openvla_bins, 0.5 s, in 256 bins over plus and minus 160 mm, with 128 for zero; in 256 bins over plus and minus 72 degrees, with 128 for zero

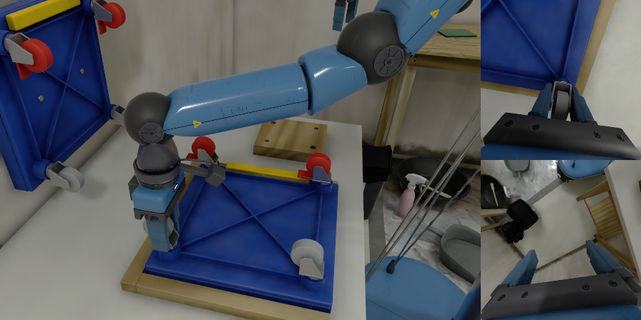R 330 -438 1261, -2 82 57, -56 46 -68, 94. L -127 127 675, -2 82 57, -22 55 -80, 35. Base. Camera 580, 2 -82 -57

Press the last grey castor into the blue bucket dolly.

128 128 128 128 128 128 255 128 128 129 128 128 128 159 128 128 128
